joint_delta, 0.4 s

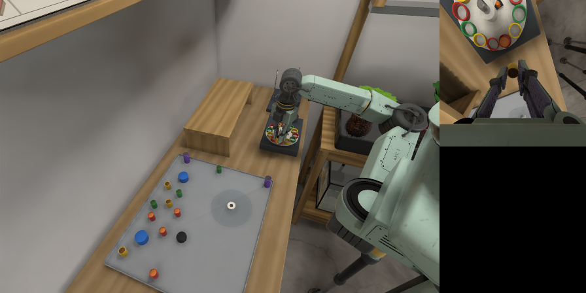R joints 92 105 -73 111 -69 99 120, 585 -234 127, 0 1 -100, -99 12 0, 20. Torso joints 619. Base. Camera 295 427 762, 49 -51 -71, -74 -67 -3

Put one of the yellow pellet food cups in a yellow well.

R546495472447475496571495 T499 B500500500
